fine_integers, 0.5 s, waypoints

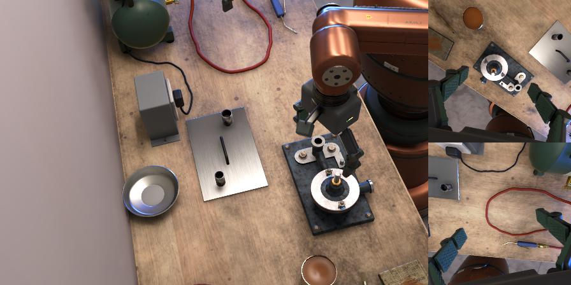R 574 -275 259, 0 0 -100, 0 -100 0, 138. L 658 263 258, 0 0 -100, 3 -100 0, 123. Camera 1072 663 1146, -23 -51 -83, -82 55 -12
57432,-27537,25858,-31412,-1,27,13799,65774,26316,25765,31404,506,-14,12291

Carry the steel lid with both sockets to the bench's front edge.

57384,-27572,25922,-31410,-2,19,13800,68737,17611,20124,30766,6395,-50,8206
